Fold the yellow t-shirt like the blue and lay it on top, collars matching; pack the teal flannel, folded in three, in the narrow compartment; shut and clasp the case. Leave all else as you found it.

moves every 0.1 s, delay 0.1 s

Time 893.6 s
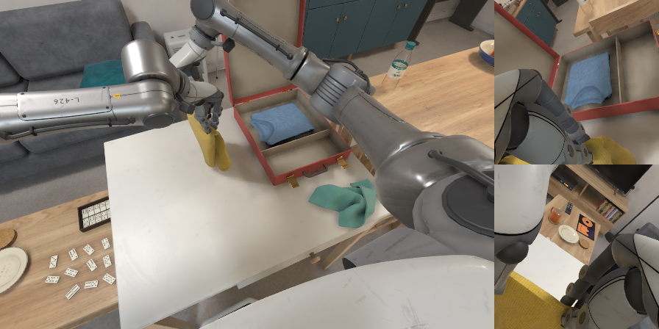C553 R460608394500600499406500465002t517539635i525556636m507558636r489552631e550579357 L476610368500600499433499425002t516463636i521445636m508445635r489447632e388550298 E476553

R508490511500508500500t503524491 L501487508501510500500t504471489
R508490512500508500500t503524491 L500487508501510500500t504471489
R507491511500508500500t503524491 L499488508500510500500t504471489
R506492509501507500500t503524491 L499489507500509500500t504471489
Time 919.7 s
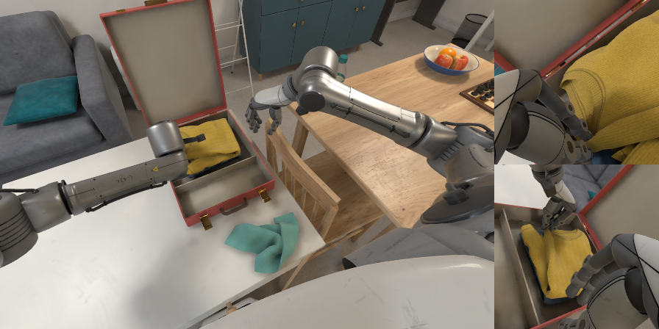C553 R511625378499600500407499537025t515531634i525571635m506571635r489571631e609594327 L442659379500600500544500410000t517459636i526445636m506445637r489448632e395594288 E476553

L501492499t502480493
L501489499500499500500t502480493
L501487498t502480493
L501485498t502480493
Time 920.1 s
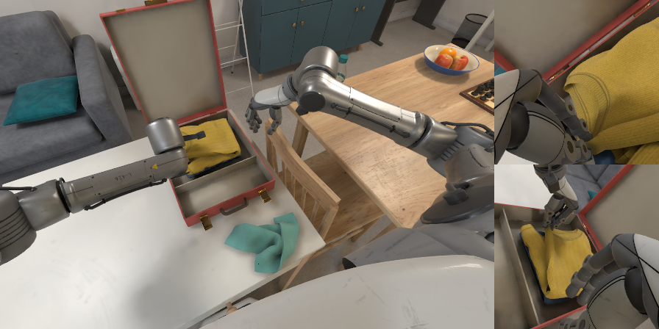C553 R511625378499600500407499537025t515531634i525571635m506571635r489571631e609594326 L442655379500600500545500411000t517459636i526445636m506445637r489448632e394592289 E476553

L502485497500499501500t502480493
L503486496500498500500t502480493
L503486495500497500500t502480493
L504488493500497500500t502480493e501495504
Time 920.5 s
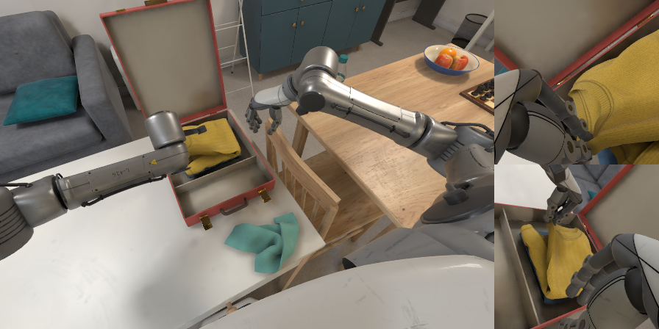C553 R511625378499600500407499537025t515531634i525571635m506571635r489571631e609594326 L443650378500600500546500411000t517459636i526445636m506445637r489448632e394591289 E476553

L505489491500497500500t502480493
L505492489500496500500t502480493
L505495488500496500500t502480493
L506499487500496500500t502480493
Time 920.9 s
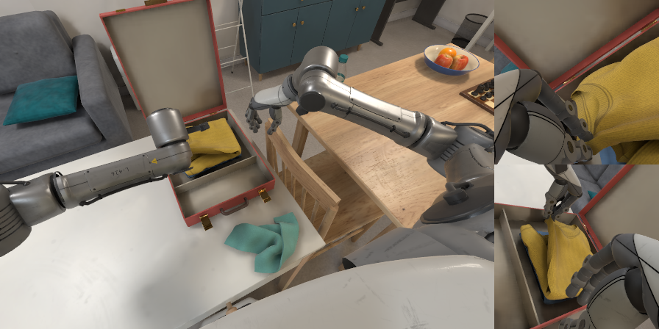C553 R511625378499600500407499537025t515531634i525571635m506571635r489571631e609594326 L445646374500600501551500414000t517459636i526445636m506445637r489448632e393590290 E476553

L505502487500496500500t502480493
L504505488500495500500t502480493
L503507489499495500500t502480493
L502509491t502480493
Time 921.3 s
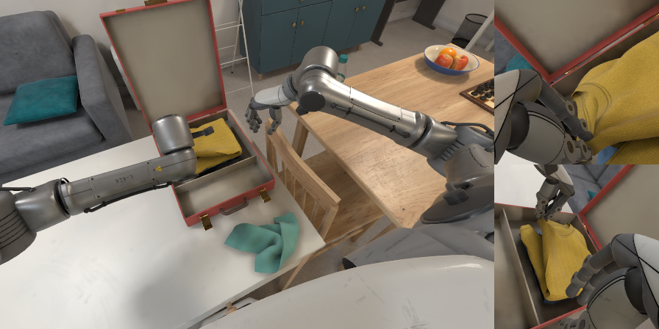C553 R511625378499600500407499537025t515531634i525571635m506571635r489571631e609594326 L447649370500600500557500418000t517459636i526445636m506445637r489448632e395594289 E476553

L501510493500498501500t502480493
L499510495t502480493
L499508497500499500500t502480493e501502499
L499506498t502480493e501500500
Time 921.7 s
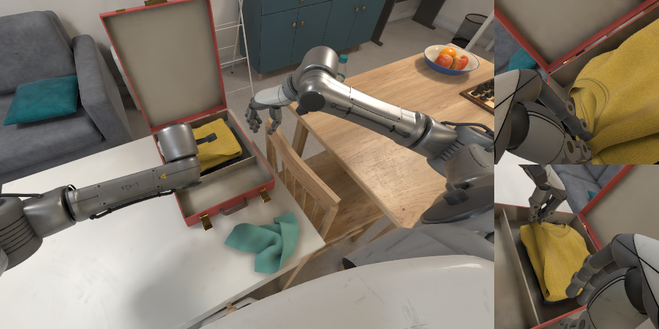C553 R511625378499600500407499537025t515531634i525571635m506571635r489571631e609594327 L447653368500600500559500419000t517459636i526445636m506445637r489448632e396596288 E476553

L499503498t502480493
Lt502480493
Lt502480493
Lt502480493
Lt502480493
Lt502480493
Lt501487495i498504498m500502498r500496500
Lt500500498i499493500m501491499r500488501
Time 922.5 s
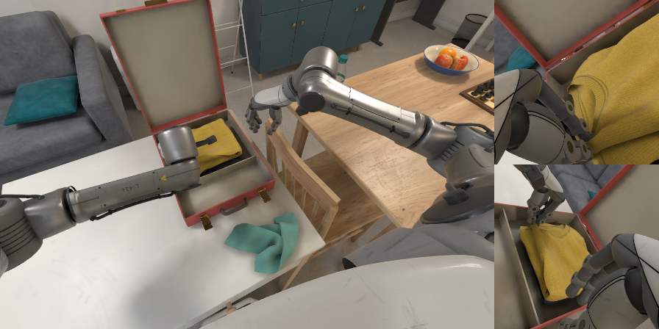C553 R511625378499600500407499537025t515531634i525571635m506571635r489571631e609594326 L447654368500600500559500419000t517459636i526445636m506445637r489448632e396596287 E476553

Lt498511499i500485500m500488498r500485500
Lt498514499i500481500m500486499r500482500
Lt498513500i500488499m500489500r500489499
Lt499505500i499496500
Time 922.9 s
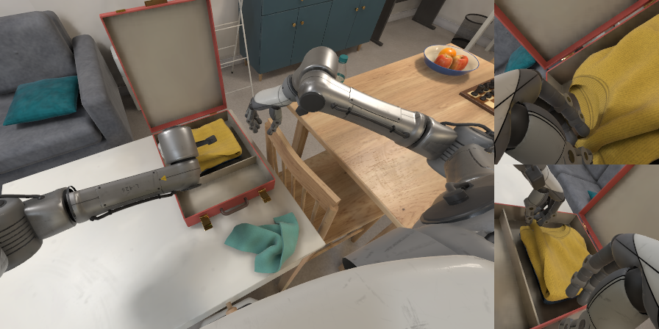C553 R511625378499600500407499537025t515531634i525571635m506571635r489571631e609594326 L447654368500600500559500419023t515469634i525428636m506431635r489430632e396596287 E476553

Li500501500
L500499498
hold
L500499498
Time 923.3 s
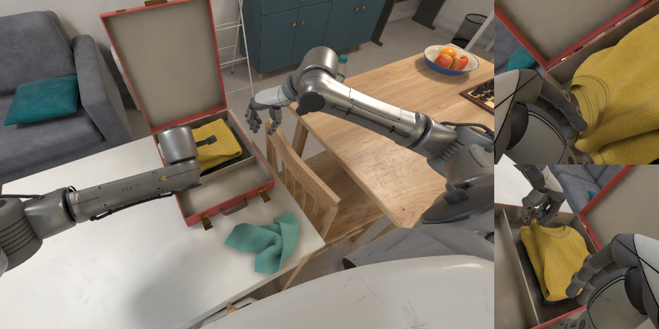C553 R511625378499600500407499537025t515531634i525571635m506571635r489571631e609594326 L447654368500600500559500419029t515472634i525427636m507427635r489427631e396596287 E476553

L500499498
L500498497
hold
L500498498
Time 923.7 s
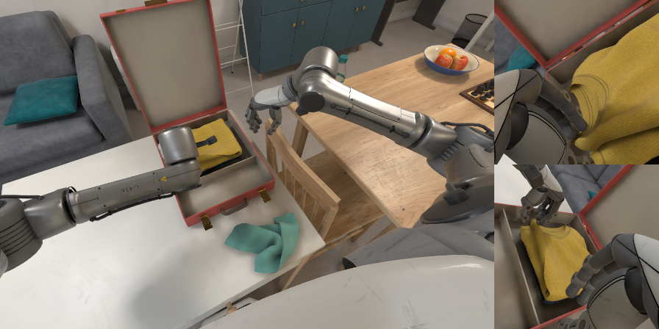C553 R511625378499600500407499537025t515531634i525571635m506571635r489571631e609594326 L448654367500600500559500419028t515472634i525427636m507427635r489427631e395596287 E476553

L500495498500501500500
L500491497500502500500
L500486497500503500500
L500482497500503500500
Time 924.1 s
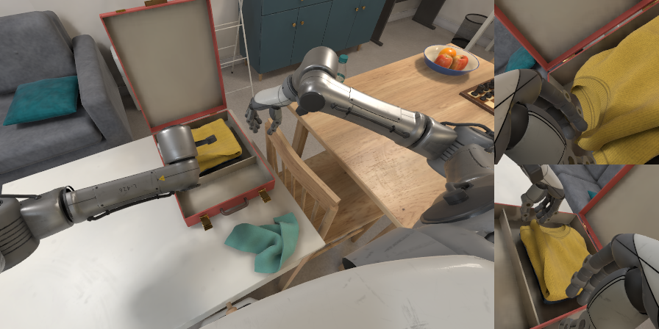C553 R511625378499600500407499537025t515531634i525571635m506571635r489571631e609594326 L448651366500600500557500418028t515472634i525427636m507427635r489427631e394595287 E476553

L500481497500504500500
L500481496500504499500
L499483494500507500500e488488499
L498484491500511500500e483486497
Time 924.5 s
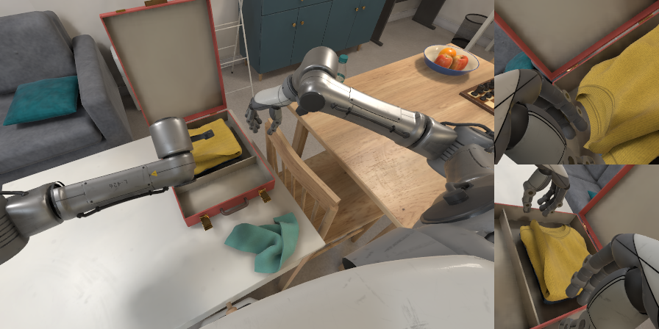C553 R511625378499600500407499537025t515531634i525571635m506571635r489571631e609594326 L448644366500600500553500415028t515472634i525427636m507427635r489427631e392593287 E476553

L497485485500514500500
L496485480500514500500
L495485476500514500500
L494486474499514499500
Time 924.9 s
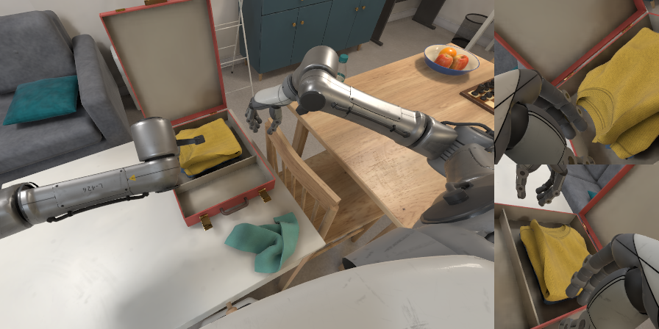C553 R511625378499600500407499537025t515531634i525571635m506571635r489571631e609593327 L446637358499600501533501406028t515472634i525427636m507427635r489427631e381586282 E476553

L495488472499514499500
L495490471500514500500
L497492470500514500500e478489481
L498495471499514499500
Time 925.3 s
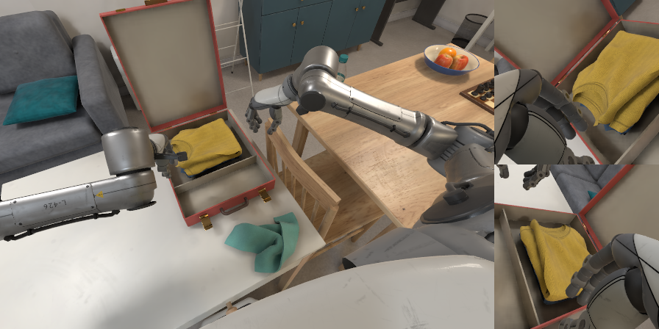C553 R511625378499600500407499537025t515531634i525571635m506571635r489571631e609593327 L445633347500600501514501401028t515472634i525427636m507427635r489427631e372583274 E476553

L499497473499514499500
L499499473499515500500
L501499473500515500500
L502500472500515500500
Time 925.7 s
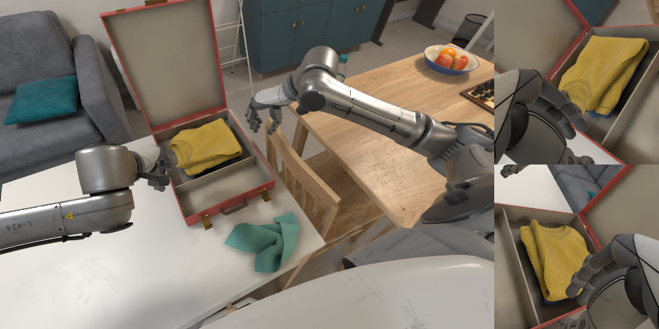C553 R511625378499600500407499537025t515531634i525571635m506571635r489571631e609593327 L445632336500600501492501400028t515472634i525427636m507427635r489427631e365580267 E476553

L502500472499514500500
L503500471499514500500e487490484
L504499470500514499500
L505499470500515499500
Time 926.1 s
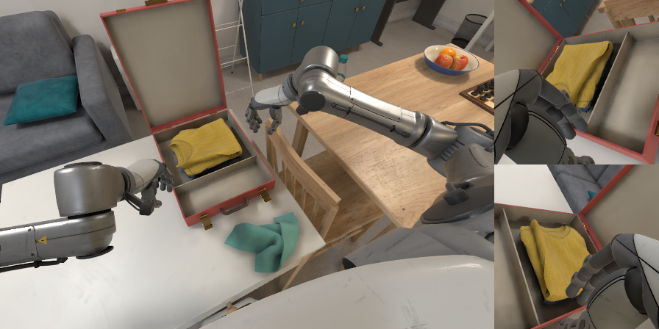C553 R511625378499600500407499537025t515531634i525571635m506571635r489571631e609594327 L446633325500600501472501404028t515472634i525427636m507427635r489427631e360578259 E476553

L505500469499515500500
L506500470499514500500
L505500480499509500500
L502500491
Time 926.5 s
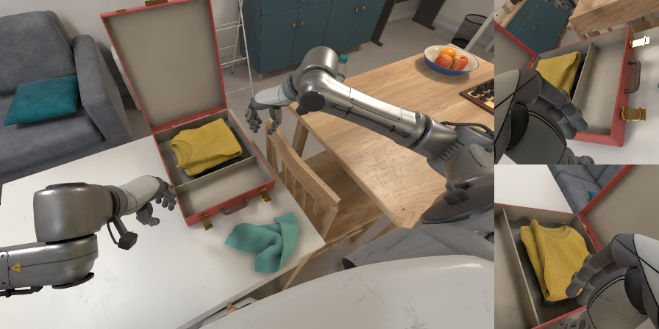C553 R511625378499600500407499537025t515531634i525571635m506571635r489571631e609594327 L449633314500600500455500411028t515472634i525427636m507427635r489427631e357576254 E476553

L500499498
L500499499500500499500
hold
hold
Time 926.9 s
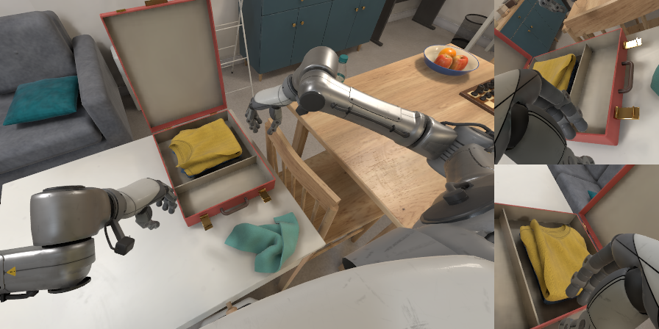C553 R511625378499600500407499537025t515531634i525571635m506571635r489571631e609594327 L449633314500600500455500411028t515472634i525427636m507427635r489427631e356576253 E476553

hold
B492500502
B478499506
B462498511
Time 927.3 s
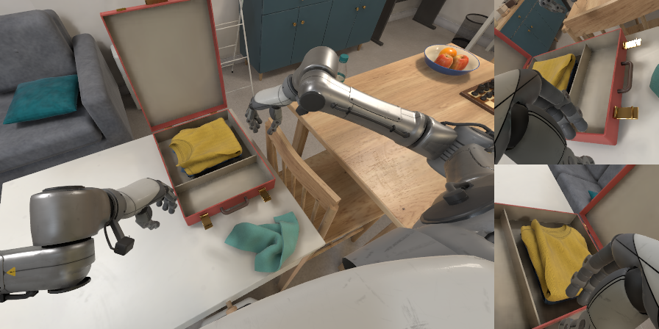C554 R512626377499600500407500537025t515531634i525571635m506571635r489571631e611593324 L449633313501600499455500411028t515472634i525427636m507427635r489427631e357576251 E476553

L502497494 B451497515
B444497517
B444498516
B451498514
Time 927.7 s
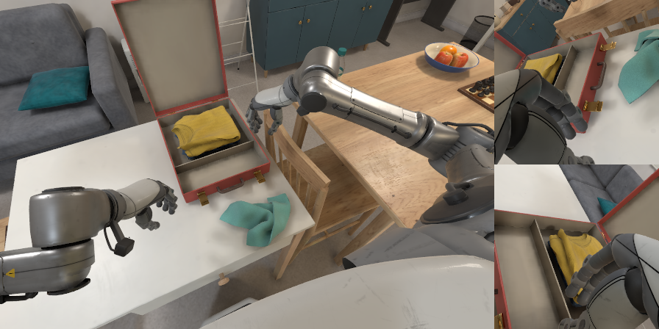C553 R511625378499600501407499537025t515531634i525571635m506571635r489571631e609594328 L449632314500600500455500411028t515472634i525427636m507427635r489427631e356576254 E476553

B464498511
B480499507
hold
hold
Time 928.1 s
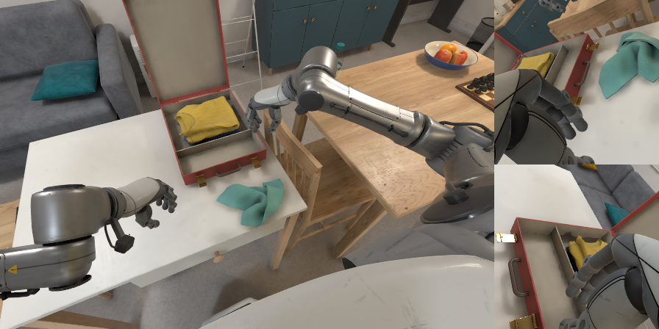C553 R510625379499600501407499537025t515531634i525571635m506571635r489571631e608594328 L448633315500600500455500411028t515472634i525427636m507427635r489427631e356576255 E476553

hold
hold
hold
hold
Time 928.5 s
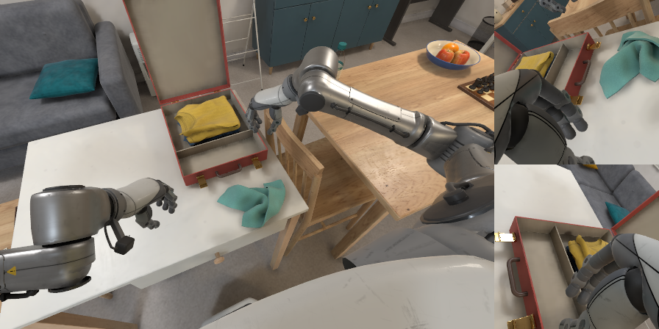C553 R511625378499600500407499537025t515531634i525571635m506571635r489571631e609594327 L449633314500600500455500411028t515472634i525427636m507427635r489427631e356576254 E476553

hold
L499500500
hold
hold
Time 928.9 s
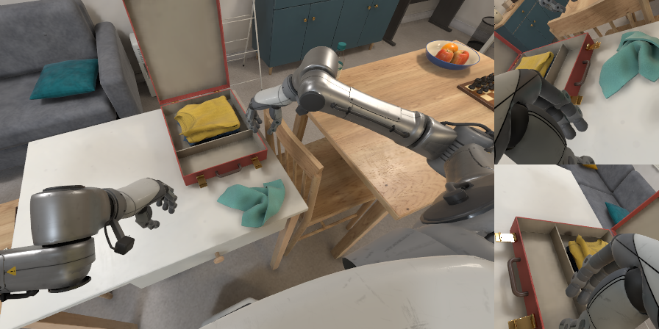C553 R511625378499600500407499537025t515531634i525571635m506571635r489571631e609594327 L449633314500600500455500411028t515472634i525427636m507427635r489427631e357576253 E476553

R501499497500501500500t500497500i500502500m500502500r500503500 L503500499500501500500t500502500i500499500m500499500r500498500
R501500496t499494500i500506500m500506500r500507500 L506501500500502500500t499505500i500495500m500495500r500495500
R501503493499503499500t499494500m500506500 L512502502500504500500t499505500m500495500r500494500
R502504491499504498500 L518503504501506500500i500496500m500496500r500496500
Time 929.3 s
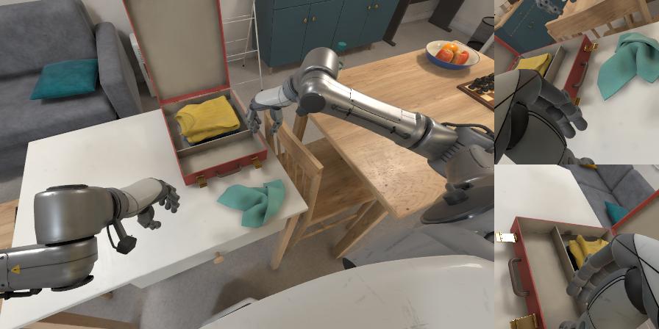C553 R511626377500600500408500539034t514526634i525576635m506576635r489577631e610594326 L451633315500600500452500412036t514475634i525423636m507423635r489422631e358577256 E476553

R503506488499506497500 L525504506501509499500
R504508485498507496500t500499500 L530506506501510499500
R504510483497508496500 L532507507501512499500
R504510484497509496500 L533508507501512500500
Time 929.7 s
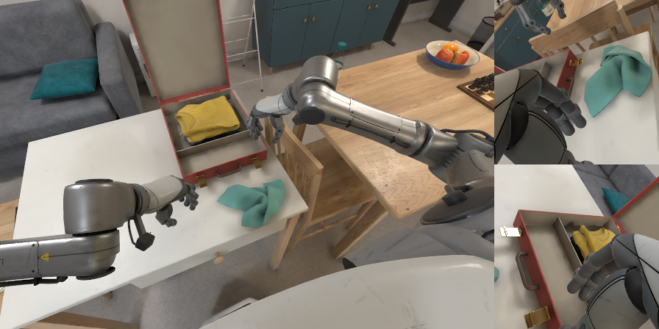C553 R513629372504600497412505548037t514524634i525577635m506578635r489578631e610596324 L463636317501600501440501420039t514477634i525422636m507421635r489421631e364580265 E476553

R504511484498509496500 L532507507501512499500e519502527
R504511485498509495500 L530508506501512499500
R503511486498509495500 L528508506501513499500
R503511486497509496500 L527509506501513499500
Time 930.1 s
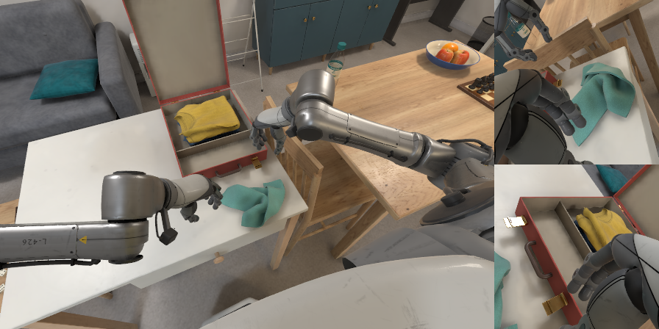C553 R515634366510599492420512558037t514524634i525577635m506578635r489578631e610600321 L475640321502600501427502432039t514477634i525422636m507421635r489421631e372581276 E476553

R503513486497508496500 L527510505501511499500
R503513486498507496500 L527511505501509499500
R503516486498505497500 L529512506501507499500
R504518485498504497500 L529515506500506499500
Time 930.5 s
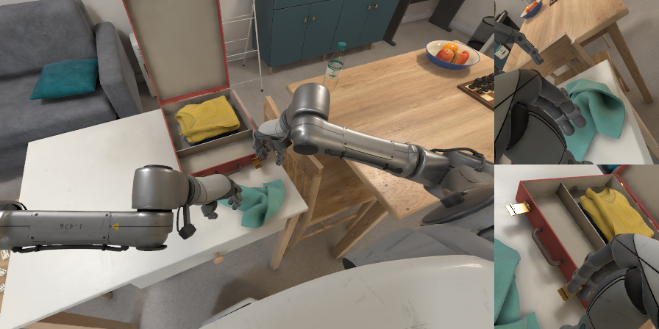C553 R517640360513598488427518566037t514524634i525577635m506578635r489578631e609604318 L487645324503600502418503442039t514477634i525422636m507421635r489421631e381584284 E476553

R504521486498503497500 L528517505500505500500
R504522487498503497500 L526518504501504500500
R503521489497503497500 L522517503501504499500
R502518491498503498500 L516515502501503499500e516507507
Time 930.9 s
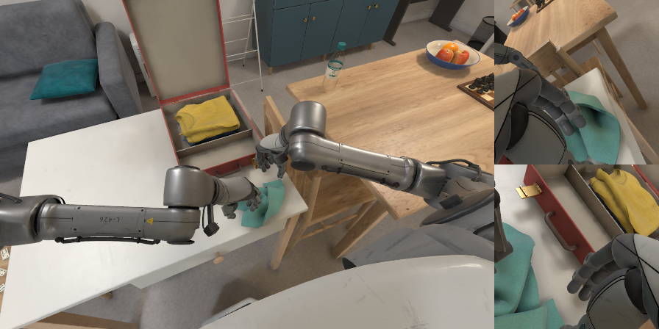C553 R518649355517597483431524568037t514524634i525577635m506578635r489578631e609608314 L498652326503600502415503448039t514477634i525422636m507421635r489421631e391589289 E476553

R501513494499502499500 L510511501500502499500e510503505
R500508496499501499500 L505506500500501500500e506502503
R500504498 L502503499
hold
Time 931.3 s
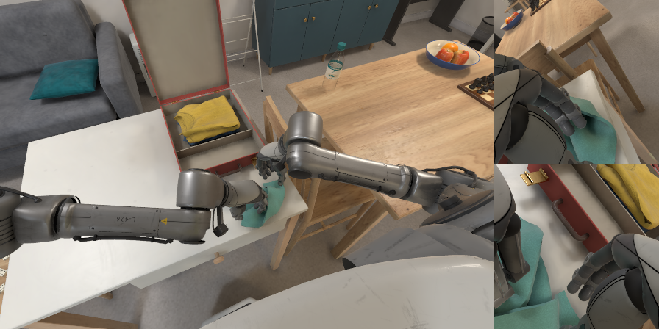C553 R519654354518597481433526569037t514524634i525577635m506578635r489578631e608610312 L501656327503600501414503450039t514477634i525422636m507421635r489421631e394590290 E476553

hold
hold
R500503498501501500500 L500503499
R500510498501503500500 L500510499
R499516498500504500500 L500515499
